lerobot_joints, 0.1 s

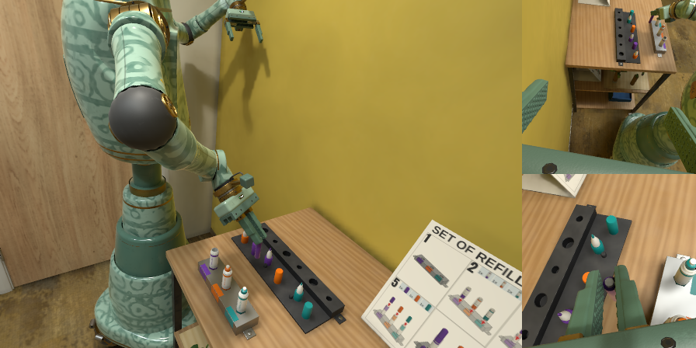R joints 18 77 -74 125 20 -93 -30, 302 -449 168, 54 -50 -68, -67 -75 1, 12. L joints 54 71 -20 119 -87 98 -61, 361 243 564, 16 -75 -64, -98 -18 -3, 110. Torso joints 495. Base. Camera 121 -985 636, 26 85 -46, 97 -23 12
{"right_j1.pos": 18.0, "right_j2.pos": 77.0, "right_j3.pos": -74.0, "right_j4.pos": 125.4, "right_j5.pos": 19.8, "right_j6.pos": -92.7, "right_j7.pos": -29.5, "right_grip.pos": 11, "left_j1.pos": 53.9, "left_j2.pos": 71.5, "left_j3.pos": -20.0, "left_j4.pos": 118.6, "left_j5.pos": -86.8, "left_j6.pos": 98.2, "left_j7.pos": -61.5, "left_grip.pos": 100, "t1.pos": 495.3, "forward.pos": 0.0, "left.pos": 0.0, "turn_left.pos": 0.0}

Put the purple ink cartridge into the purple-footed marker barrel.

{"right_j1.pos": 11.7, "right_j2.pos": 77.4, "right_j3.pos": -76.6, "right_j4.pos": 131.6, "right_j5.pos": 15.7, "right_j6.pos": -100.6, "right_j7.pos": -21.7, "right_grip.pos": 8, "left_j1.pos": 53.9, "left_j2.pos": 71.5, "left_j3.pos": -20.0, "left_j4.pos": 118.7, "left_j5.pos": -86.8, "left_j6.pos": 98.2, "left_j7.pos": -61.4, "left_grip.pos": 100, "t1.pos": 495.3, "forward.pos": 0.0, "left.pos": 0.0, "turn_left.pos": 0.0}
